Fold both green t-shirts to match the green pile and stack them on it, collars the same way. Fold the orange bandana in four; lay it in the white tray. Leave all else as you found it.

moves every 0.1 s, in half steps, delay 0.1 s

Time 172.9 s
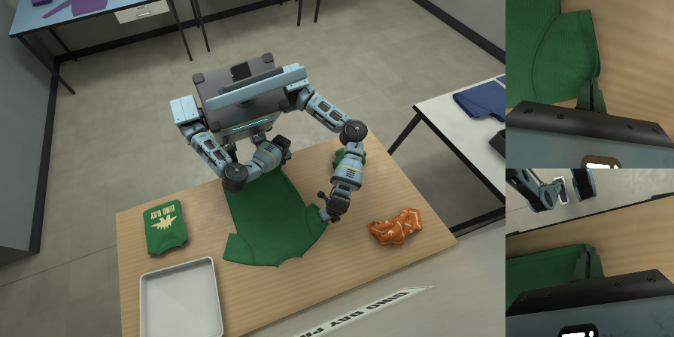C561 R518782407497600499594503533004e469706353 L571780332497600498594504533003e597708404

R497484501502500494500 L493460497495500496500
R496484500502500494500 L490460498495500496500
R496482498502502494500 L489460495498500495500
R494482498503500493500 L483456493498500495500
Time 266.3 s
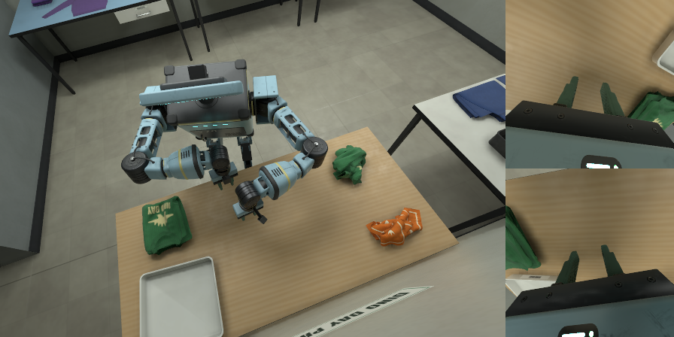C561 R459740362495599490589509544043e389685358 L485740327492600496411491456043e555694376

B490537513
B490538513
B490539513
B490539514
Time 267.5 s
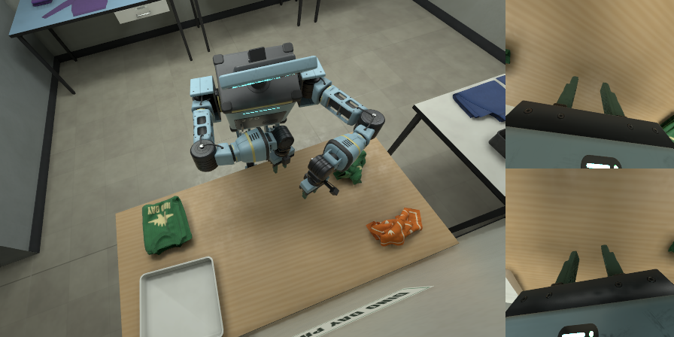C561 R522741382497599489583509555043e452685370 L552741351493600495417491445043e615694409

B491538513
B491538513
B490538513
B490536513
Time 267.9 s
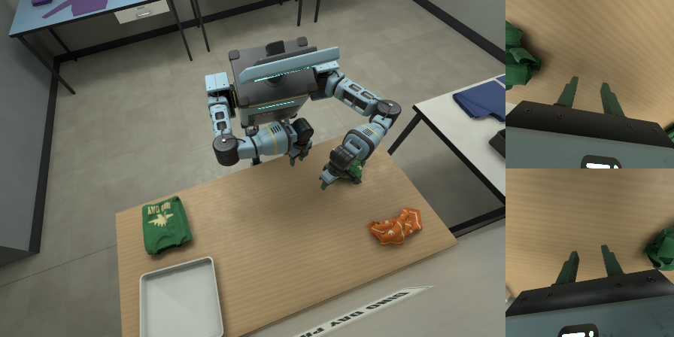C561 R542741391497599489581509558043e472685375 L573741361493600495419491441043e633694421

B491535513
B491534512
B492533511
B492532511
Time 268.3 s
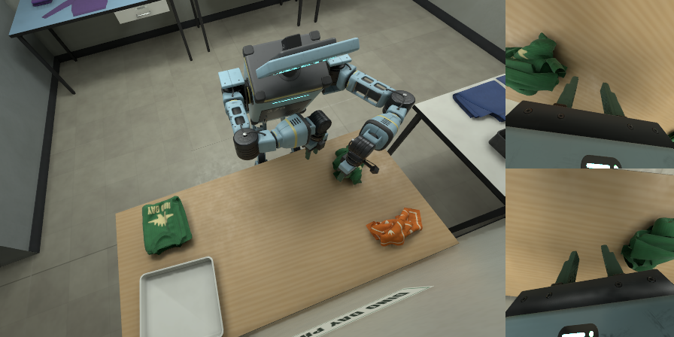C561 R561741400497599489578509562043e490685381 L594741372493600494422491438043e650694432

B492531511
B492530510
B493528510
B494526509
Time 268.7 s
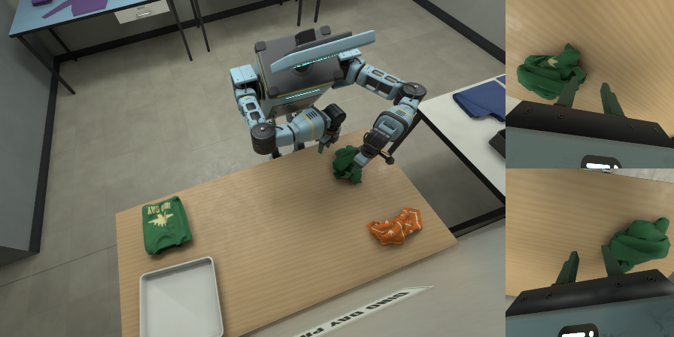C561 R575740407498599489576509564043e506685387 L608741380493600494424491436043e663694443

B494524508
B494523508
B495521508
B495519507
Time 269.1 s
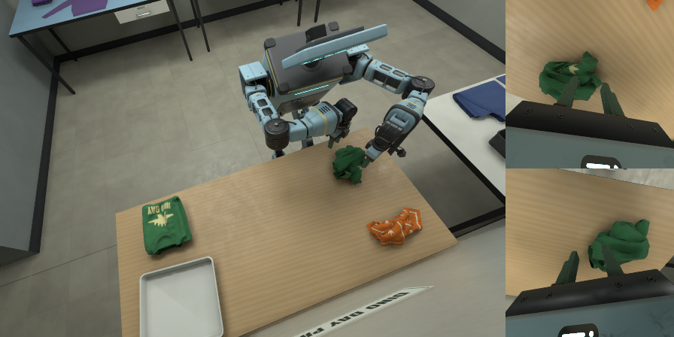C561 R586740414498599489575509566043e518685391 L620741387494600494425491434043e674694451

B496517506
B496515505
B497513504
B497511504
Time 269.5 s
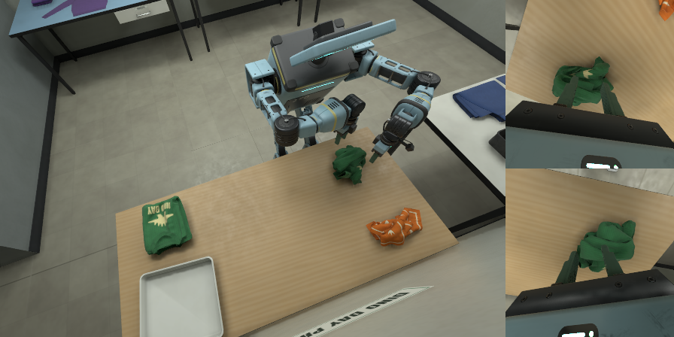C561 R594741418498599489574509567043e525685395 L629741392494600494427491433043e680694457

B498509503
B498507502
B499505502
B499503501
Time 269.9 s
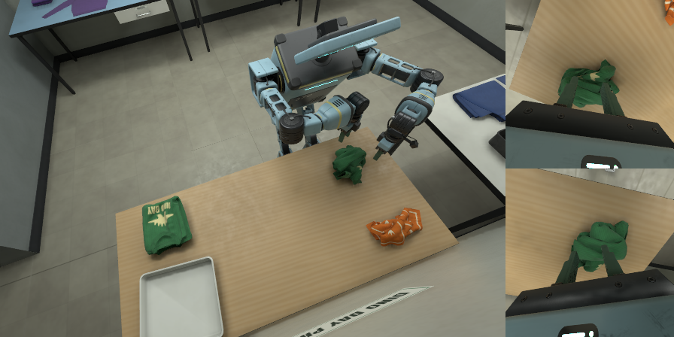C561 R598740421498599489573509568043e529685396 L633741395494600494427491432043e684694460

hold
hold
R496500498500502500500 L502498501500508500500
R494500498501504498500 L506498500498516499500
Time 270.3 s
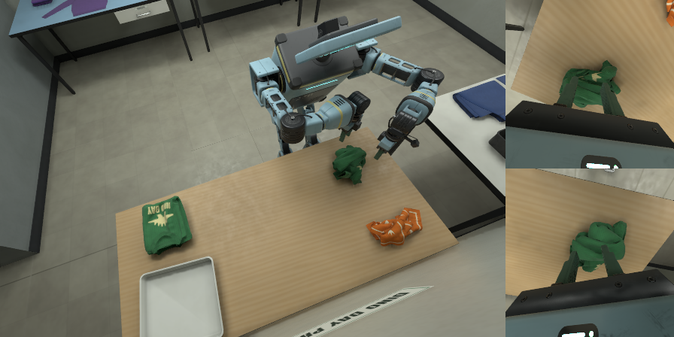C561 R598740421498599489573509568043e529685396 L633741396494600494427491433043e684694460

R492498499503504499500 L508498501498520499500
R492498499503504499500 L506498502498520499500
R492498499501504498500 L506498502498520499500
R493500497501504498500 L506498500498520499500
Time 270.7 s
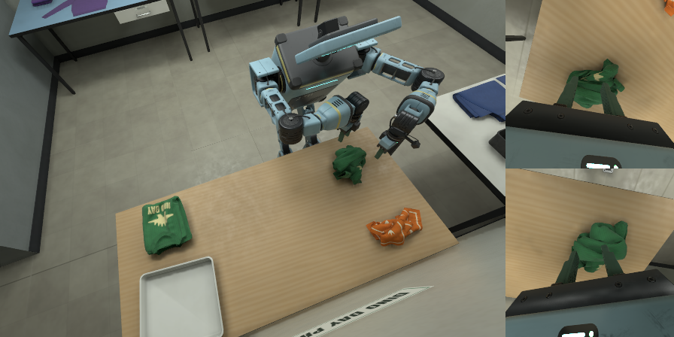C561 R597740421499600490575507565043e527685395 L635740396493600493418491444043e685694461

R493500497502506501500 L506496500498520499500
R492498499502506501503 L506496500498520499503
R492498499501504498500 L506498500498522499500
R491498496501504498500 L506498502498522499500
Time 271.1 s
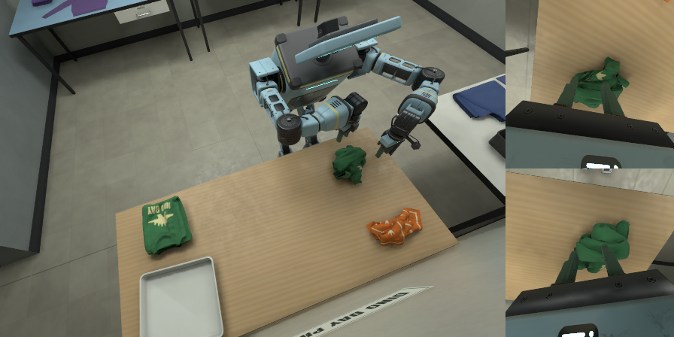C561 R595740420499600491578506562046e525685395 L636739396493599493409491460046e686694462

R491500496503506499500 L506496502498522499500
R490500498503506499500 L506496500498524499500
R490500498503506499500 L506498500498524499500
R490498498501506498500 L507498503498526499500
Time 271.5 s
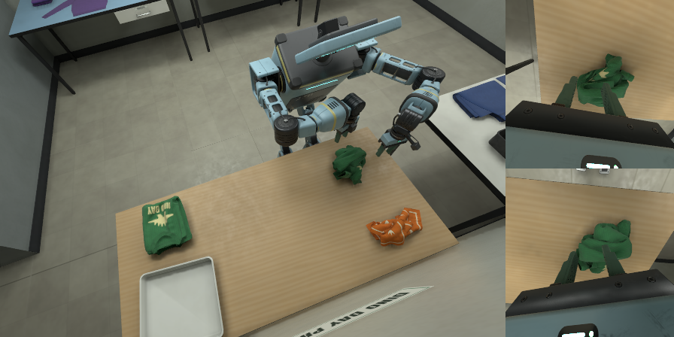C561 R593740420500600493581504559046e522685394 L638739396492599493403491477046e687694463

R489498495501506498500 L507496503498526499500
R489498495503506499504 L506496500498528499504
R488500497503506499500 L506498500498528499500
R488500497503506499500 L506498502498528499500
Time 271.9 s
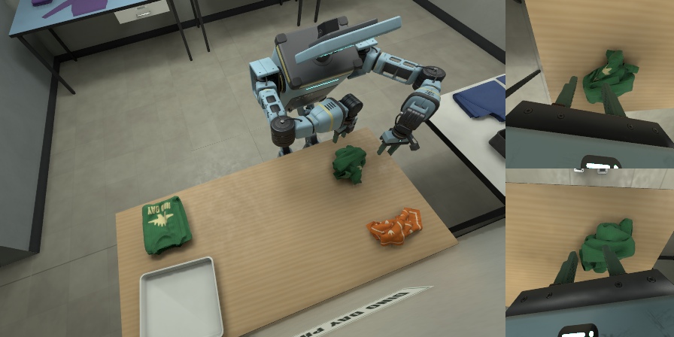C561 R591740419501600494583503556050e519686393 L639738397491599493401491495050e687694464

R488500497503506499500 L506496502498530499500
R488500497503506497500 L506496500498530499500
R486500496503506497500 L506498500497530501500
R487500495503508499503 L506498502497532501503
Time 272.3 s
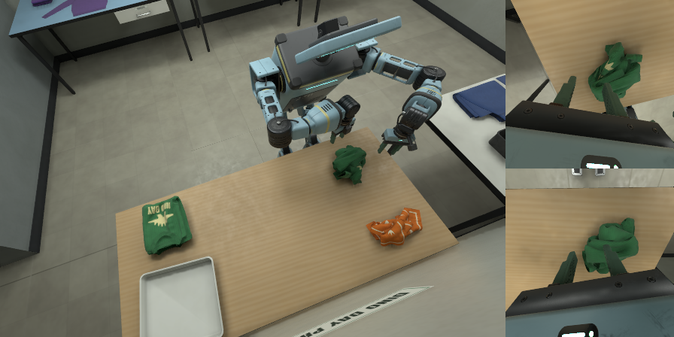C561 R588740418502600496586500552050e514687393 L640737397490599493402492518050e688695465

R486498496501508498500 L506496502496532498500
R486498496501508498500 L506496502496532498500
R485500494503508499500 L504496502498534499500
R485500494503508499500 L504498502498534499500
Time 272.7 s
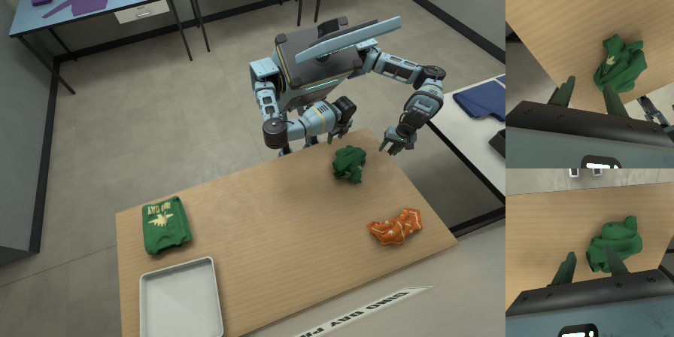C561 R585739417503600497588498547053e511687392 L641736398489599493409493542053e689695466

R486500496503506497500 L504498500496534498500
R486500496503506497503 L504498502496532498503e504494506
R484500496503508499500 L504498502498532499500
R486500496503508499500 L502498501498534499500
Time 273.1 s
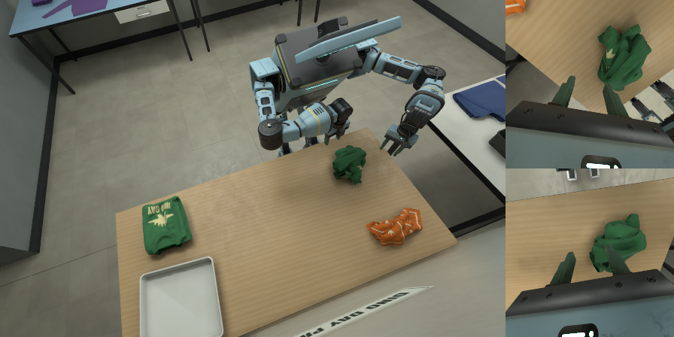C561 R582739416505600499591496542056e506688392 L642736398488599494423495564053e689694466

R487500495503508499500 L502500501498534499500
R487500495503508499500 L502498501496532498500
R487500495503506499500 L502498501496532500500
R486500496501506498504 L502500501498532499504
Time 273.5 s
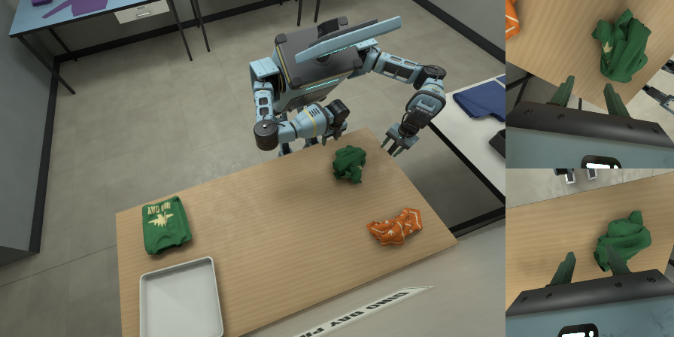C561 R579739415506600501593494536056e502689392 L642736398487599494442497581056e689695467

R486500496502508496500 L502500501498530499500
R487500495503508497500 L500498500498530499500
R487500495503506499500 L500500500498530499500
R487500495503504499500 L500500500498528499500
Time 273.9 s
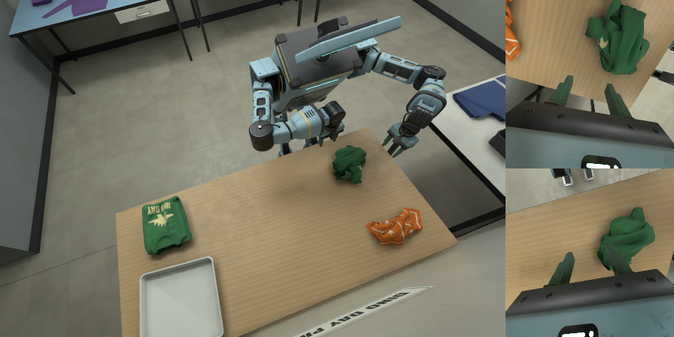C561 R575739414508600502595492530060e497689392 L643736398487599496465499594060e689695466

R487500495502504496500 L499500502496528500500
R489500495502502494500 L498500504496528500500
R490500494502500494500 L498500506496526500500
R492502492502500494500 L497500507496526500500
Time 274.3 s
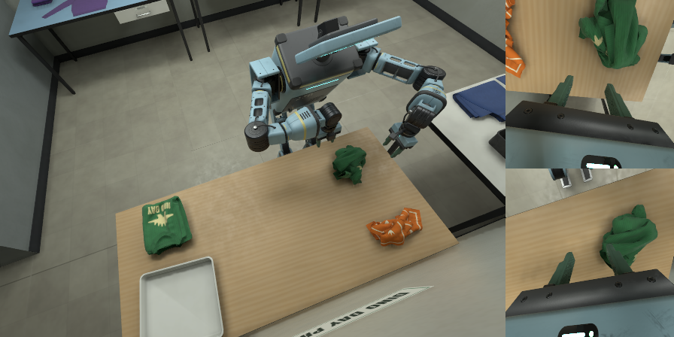C561 R573739413512599504595488529060e492691392 L642735399486599496485502599060e689696467

R492502492500500494500 L496500509496524500500
R490502492500500494500 L495500511496524500500
R491504490502500494500 L495500513497524501500
R493504491502500494500 L495500511498522499500
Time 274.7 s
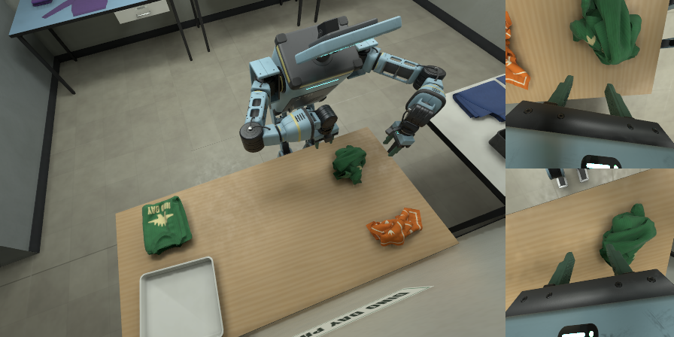C561 R571740411516599504594484529060e487693393 L642736401485599495502505600060e690697468

R493504491502500494500 L495500511496520498500
R493502491502500494500 L495500513496520500500
R493502491502500494500e481500505 L495500513497520501500
R495502491500500496500 L493500512497520501500e504494506
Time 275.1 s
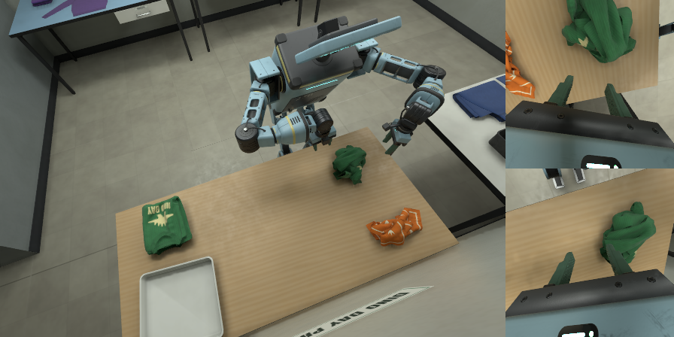C561 R570741409520598506594479528060e483694394 L641735403484599495518508598060e691697470

R493504491500500496500 L493500512498520499500
R493504491502500494500 L495498513496520498500
R493504491502500494500 L495500511497518501500
R495502491 L494500508497516501500
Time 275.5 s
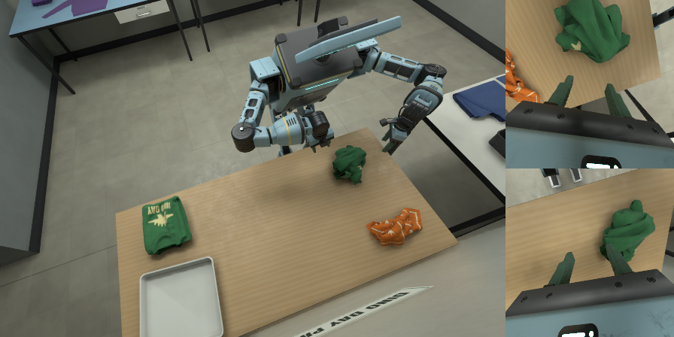C561 R568741407524597507593475528060e479695395 L639735406484599495534510594060e692697471

R497502497501500498500 L495500507498512499500
hold
hold
hold
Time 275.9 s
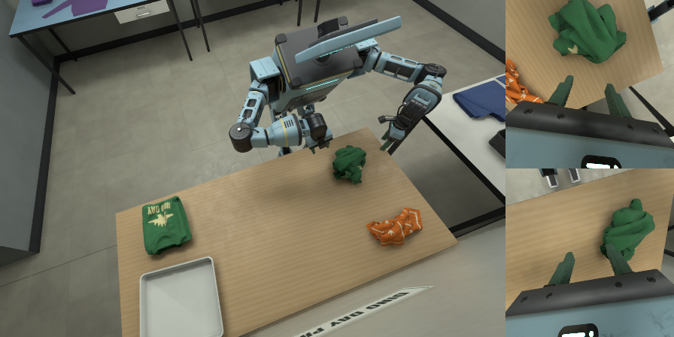C561 R567742407525597508592474528060e478695395 L638735407484599495539511592060e693697471

L497504497502494501500
L493508495506488500497
L492512494507484499500
L490512494507484499500
